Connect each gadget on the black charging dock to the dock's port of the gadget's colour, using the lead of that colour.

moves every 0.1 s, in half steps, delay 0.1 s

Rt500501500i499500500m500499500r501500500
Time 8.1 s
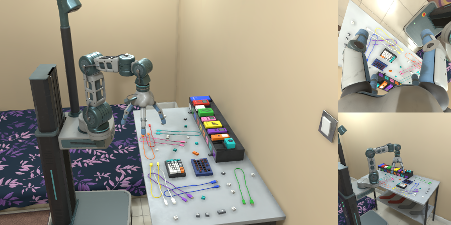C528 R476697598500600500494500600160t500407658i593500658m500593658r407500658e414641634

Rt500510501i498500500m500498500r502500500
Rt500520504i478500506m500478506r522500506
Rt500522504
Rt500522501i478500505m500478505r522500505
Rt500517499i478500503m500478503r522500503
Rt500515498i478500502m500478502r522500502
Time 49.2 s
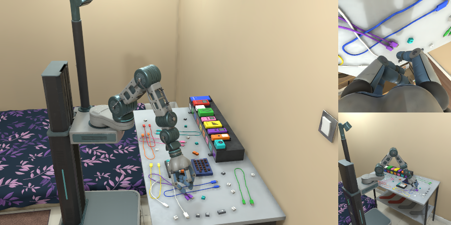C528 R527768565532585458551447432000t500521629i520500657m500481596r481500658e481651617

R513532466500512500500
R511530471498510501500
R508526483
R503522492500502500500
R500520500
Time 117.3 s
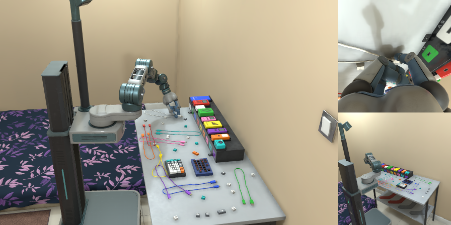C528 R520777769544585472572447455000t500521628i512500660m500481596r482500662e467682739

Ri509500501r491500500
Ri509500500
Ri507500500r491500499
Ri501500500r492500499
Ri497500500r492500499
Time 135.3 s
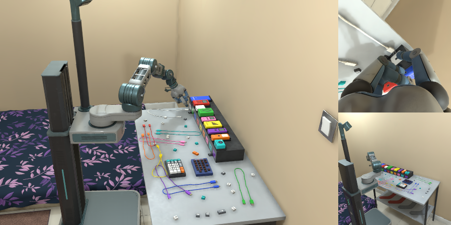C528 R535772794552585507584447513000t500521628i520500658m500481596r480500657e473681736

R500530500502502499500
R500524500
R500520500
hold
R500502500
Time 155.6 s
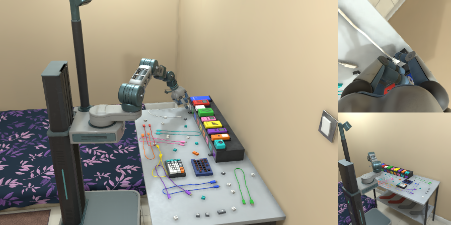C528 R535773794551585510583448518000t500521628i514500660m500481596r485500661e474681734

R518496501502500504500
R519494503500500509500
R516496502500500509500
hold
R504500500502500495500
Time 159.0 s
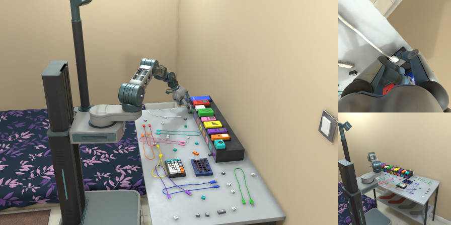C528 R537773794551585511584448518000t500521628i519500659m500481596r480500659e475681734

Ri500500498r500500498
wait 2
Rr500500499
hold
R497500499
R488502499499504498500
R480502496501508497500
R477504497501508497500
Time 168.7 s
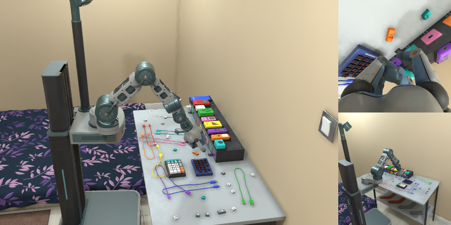C528 R553767646552585513582447520000t500521628i520500657m500481596r480500658e476655632

R514502395
R514500395
R515502397500498500500
R516500399
R513500398e495532441
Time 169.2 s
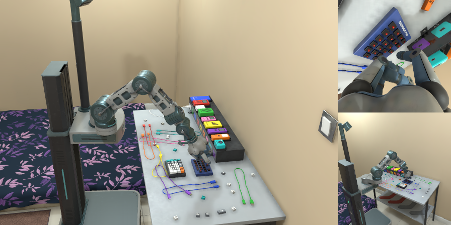C528 R557768618551585514582447522000t500521628i520500657m500481596r480500658e476660616

R514502404e498532446
R511502414500498500500e498530452
R512502433e501526462
R506500451
R502498475
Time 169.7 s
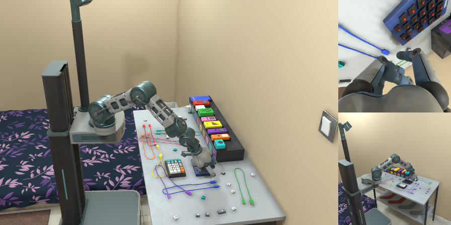C528 R560768596551585515582447523000t500521628i520500657m500481596r480500658e475667604

R501500493
hold
hold
hold
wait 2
R500518500500490500500
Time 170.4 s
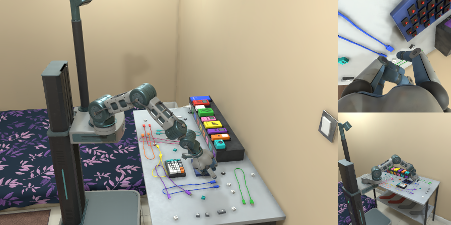C528 R560768594551585514582447523000t500521628i520500657m500481596r480500658e475668604

R497536499500482500500
R497540499500484500500
R500530500500488500500
R501522502
R500520500
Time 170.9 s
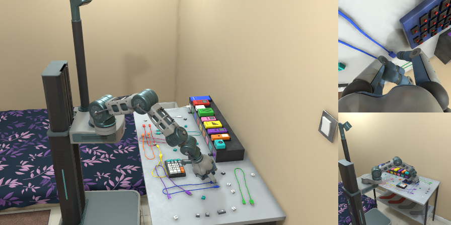C528 R560776594549585520579447532000t500521628i520500657m500481596r480500658e478675600

hold
hold
R500500500
hold
hold
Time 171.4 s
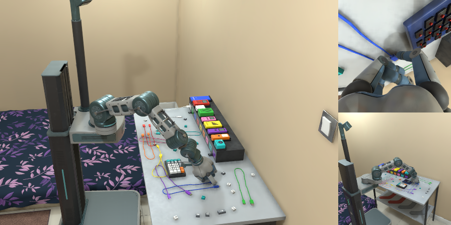C528 R560778594549585520579447532000t500521628i520500657m500481596r480500658e478676600

hold
hold
R499500498
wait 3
Ri484500493r516500493
Ri481500490r519500490
Ri482500490r518500490
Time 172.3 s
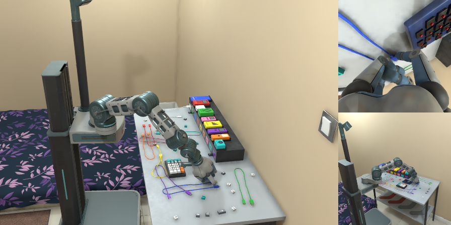C528 R559778594549585520579447532000t500521628i510500653m500481596r490500654e478676600

Ri483500488r517500488
Ri483500488r517500488
hold
hold
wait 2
R497484499500506500500
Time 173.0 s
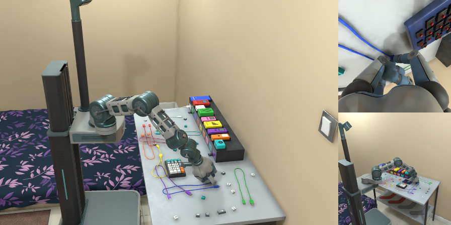C528 R559778594549585520579447532000t500521628i509500653m500481596r491500653e478676600

R497466497500510500500
R491456495500514500500
R486456493500516500500
R475448487500520500500
R463438482500526500500
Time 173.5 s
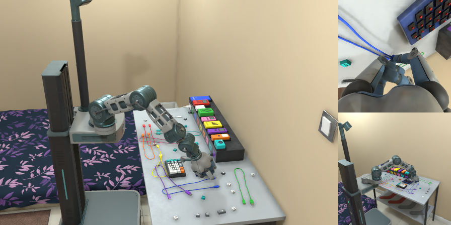C528 R557769592551585515582447523000t500521628i509500653m500481596r491500653e473665603

R452430476500532500500
R447428469500534500500e431438522
R444430464501540502500
R442436458501546502500
R444442453501552502500
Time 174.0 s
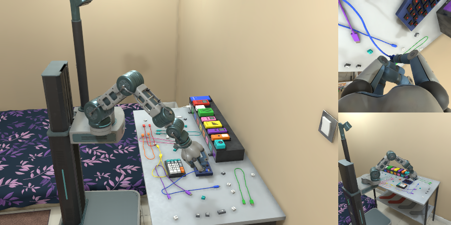C528 R544750583553585497584447495000t500521628i509500653m500481596r491500653e456649609

R446448448499556503500
R447450441498556501500
R451450439500556500500
R455450435500552500500
R461448432499548503500
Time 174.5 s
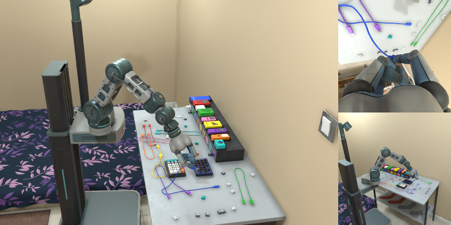C528 R529736568545585472572447455000t500521628i509500653m500481596r491500653e446641615

R466446430499544503500
R470446428500542500500
R474448428500538500500
R478454436500534500500
R484464450498526501500
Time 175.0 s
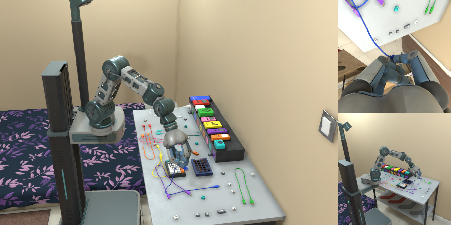C528 R520722549532585458550447431000t500521628i509500653m500481596r491500653e445639615

R490474467498518501500
R494488483498510501500
hold
hold
R501498502500500500500
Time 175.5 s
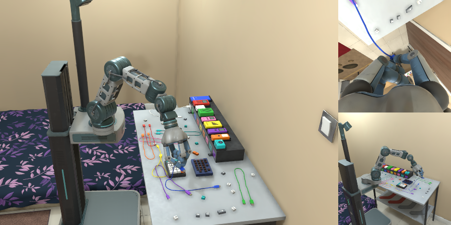C528 R518718542526585454542447426000t500521628i509500653m500481596r491500653e447640614

hold
hold
hold
hold
hold
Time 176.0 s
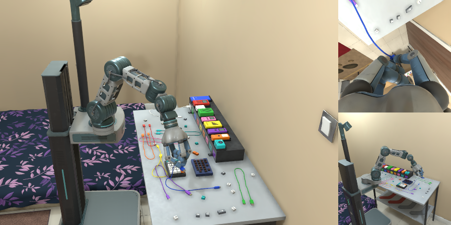C528 R518717543526585454542447426000t500521628i509500653m500481596r491500653e447640614

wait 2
R508482488
R517460475
R529438463501500502500
R537424461501498502500
R546414466500492500500
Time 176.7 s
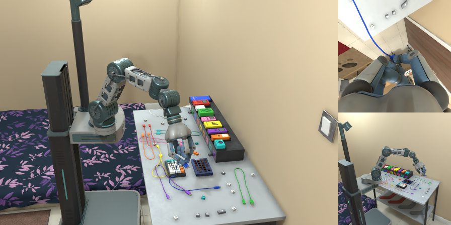C528 R523705536526585454543448426000t500521628i509500653m500481596r491500653e452642612

R549414473500486500500
R552418483500482500500
R553426491499482498500
R542442496497484499500
R530458498497490499500
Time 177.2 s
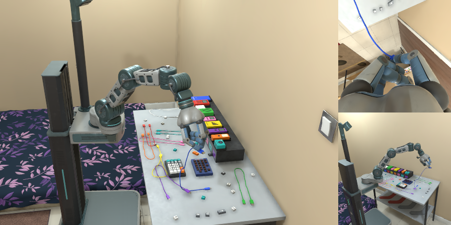C528 R536686532532585459553448433000t500521628i509500653m500481596r491500653e465648607

R517478499
R506492499500498500500
hold
hold
hold
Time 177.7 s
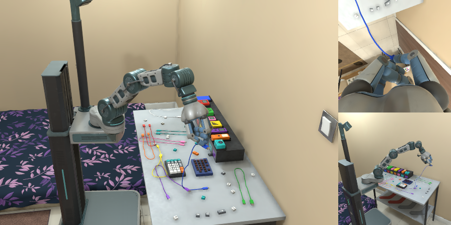C528 R538683532533585460555448435000t500521628i509500653m500481596r491500653e469651606

hold
hold
R486490502490500492500e448474510
R471480504479500483500
R457470506474498477500
R460468509471496476500
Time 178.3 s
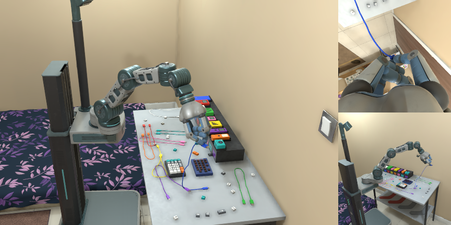C528 R534680532540578451550437440000t500521628i509500653m500481596r491500653e453643611

R463472510471496474500
R459470507471498474500
R459470507472498473500
R465470509473498475500
R468470512471498476500
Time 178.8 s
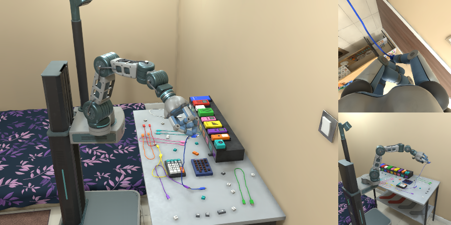C528 R525671534556551435533414461000t500521628i509500653m500481596r491500653e429635620

R469468514471498476500
R471460518478496481500
R470450522484496485500
R473446528488496488500
R479444531489496490500
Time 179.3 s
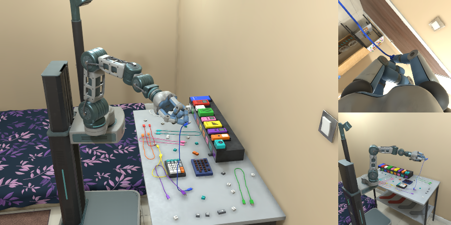C528 R517660538565526429517403481000t500521628i509500653m500481596r491500653e416633627

R484444533490496492500
R490444537490496492500
R493444538491494491500
R496444539492494493500
R500444539495494494500
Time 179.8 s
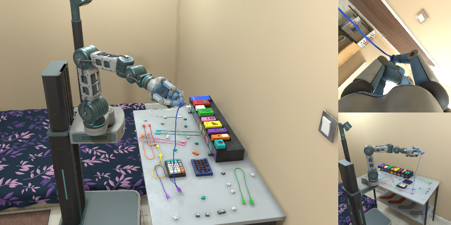C528 R514645548570514430510401490000t500521628i509500653m500481596r491500653e407633632

R506446541495494494500
R508446542495492494500e480500500
R508446542495492494500
R506450537496494495500
R509458533496494495500
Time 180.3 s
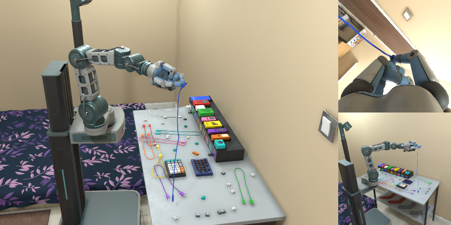C528 R515630559575506434504400495000t500521628i509500653m500481596r491500653e402633633

R507474521
hold
hold
hold
hold
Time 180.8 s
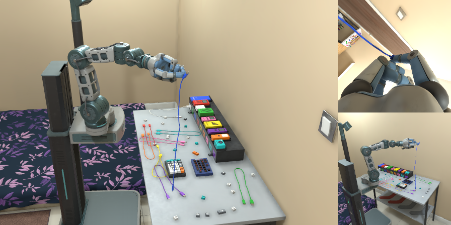C528 R516625563576504435503400497000t500521628i509500653m500481596r491500653e402633633

hold
hold
hold
hold
hold
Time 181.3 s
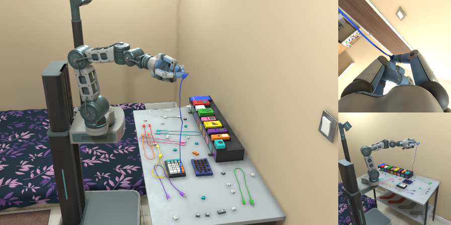C528 R516625563576504435503400497000t500521628i509500653m500481596r491500653e402633633

hold
hold
hold
hold
hold
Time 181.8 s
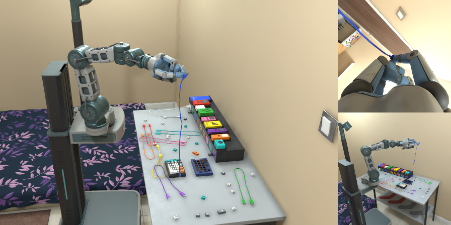C528 R516625563576504435503400497000t500521628i509500653m500481596r491500653e402633633

hold
hold
hold
hold
hold
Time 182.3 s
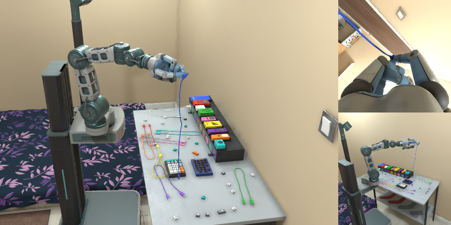C528 R516625563576504435503400497000t500521628i509500653m500481596r491500653e402633633

hold
hold
hold
hold
hold
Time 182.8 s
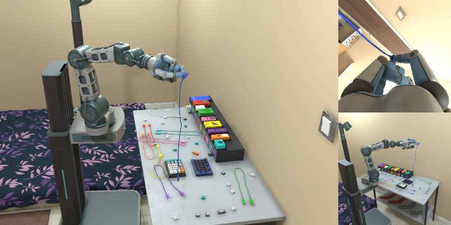C528 R516625563576504435503400497000t500521628i509500653m500481596r491500653e402633633

hold
R503500512
R507500525
R512500536
R513498538
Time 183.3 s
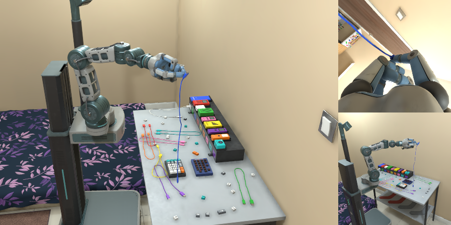C528 R517625566576504436503400497000t500521628i509500653m500481596r491500653e402634633

R513494544498498501500
R516490554498496501500
R519484562500492500500
R522480567502490499500
R525476574500488500500
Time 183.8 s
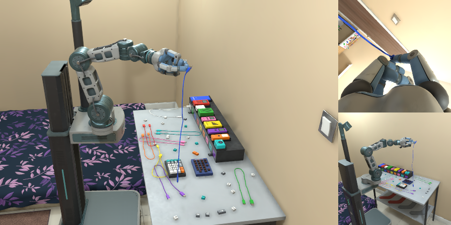C528 R521623580579504439503400498000t500521628i509500653m500481596r491500653e403635630

R527476584500486500500
R531478593500486500500
R533482602500484500500
R535488607500480500500
R534492610500476500500e542494486
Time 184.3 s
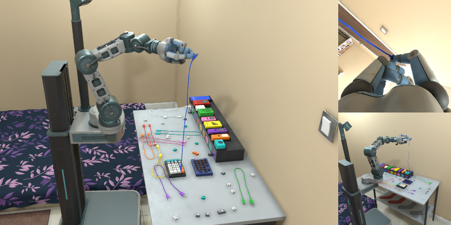C528 R528618602586504449503400498000t500521628i509500653m500481596r491500653e410636625

R533494612500474500500
R529498614500474500500
R530500616500474500500
R526500616500472500500
R521498615500472500500
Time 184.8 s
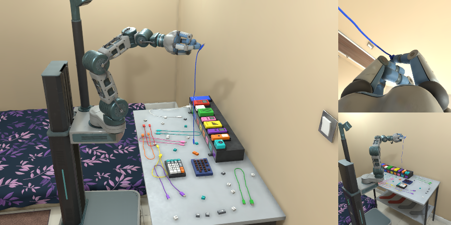C528 R538617636596504472504400499000t500521628i509500653m500481596r491500653e424635623

R520498616500472500500
R516500618500472500500
R511500616500472500500
R504498617499474498500
R501500618499474498500e526494523
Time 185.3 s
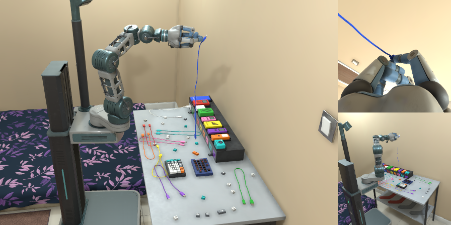C528 R542616667600504497504400500000t500521628i509500653m500481596r491500653e434634628

R494502619500472500500
R486502614502472499500
R483504613500472500500
R481508609500472500500
R478510602500472500500
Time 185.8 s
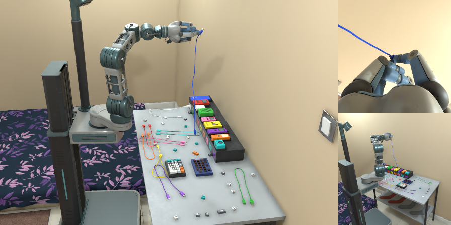C528 R539617699598504521504400501000t500521628i509500653m500481596r491500653e441633634

R477514594500472500500
R478516587500474500500
R477516581500474500500
R479516571500476500500
R480518562500480500500
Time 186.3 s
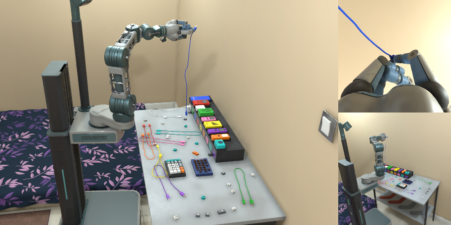C528 R533621724590504544504400502000t500521628i509500653m500481596r491500653e443633637

R480526553500486500500
R481534546
R482540539
R486544533500498500500
R491544524
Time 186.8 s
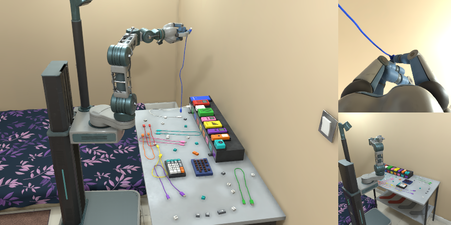C528 R528630737586504551504400502000t500521628i509500653m500481596r491500653e446633642

R494540516
R495524509
hold
hold
hold
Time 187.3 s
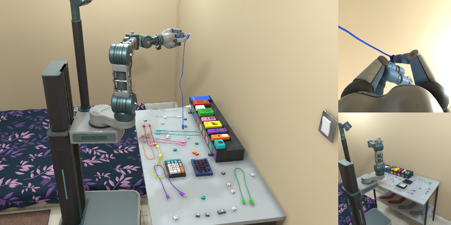C528 R527636740585504552503400502000t500521628i509500653m500481596r491500653e446633643

hold
R500512500497500503500
R500526500496500506500
R500532500495500509500
R497532499493500510500
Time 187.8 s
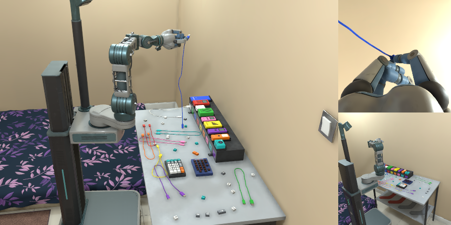C528 R527640740585507552506400504000t500521628i509500653m500481596r491500653e446633643

R495532498494502511500
R491532500494500511500
R483540501491500515500
R478550499489500518500e494500501
R473554499488500521500
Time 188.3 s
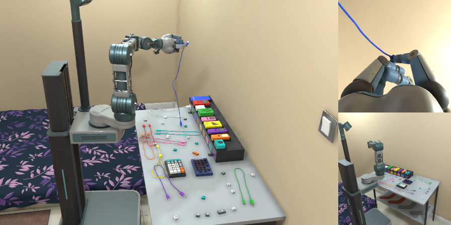C528 R524650740584521551518402510000t500521628i509500653m500481596r491500653e446632644

R471552498488500521500
R468554501488500521500
R464556503487502524500
R456564505484506527500
R449574508482510532500e518498540
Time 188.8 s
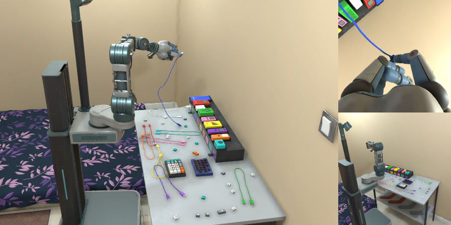C528 R515665739578543546537409521000t500521628i509500653m500481596r491500653e447632646

R443580510481510535500
R443582510479510536500
R442582508482510537500
R444584512482512539500
R453588512482512539500
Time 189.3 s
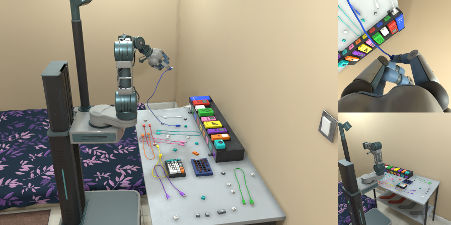C528 R499688741563572530565430530000t500521628i509500653m500481596r491500653e449633659

R463590515482510539500
R473596514487510530500
R486600517493512519500
R497602519499514507500
R509602520502512499500
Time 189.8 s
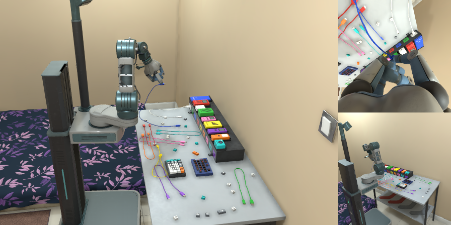C528 R491714745545588514584453528000t500521628i509500653m500481596r491500653e450635673

R521602521503512497500
R528600523504512494500
R534598522504512494500
R536596521504510494500e511546568
R542594520502508495500e515550563
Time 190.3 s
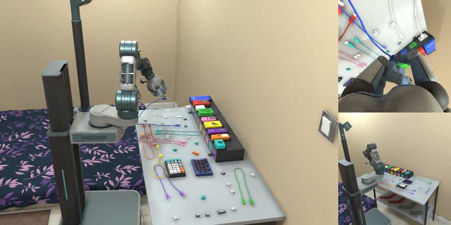C528 R498741750550586509584449517000t500521628i509500653m500481596r491500653e452644692

R547592516e523556562
R550588515
R549578511
R539558509
R529538507
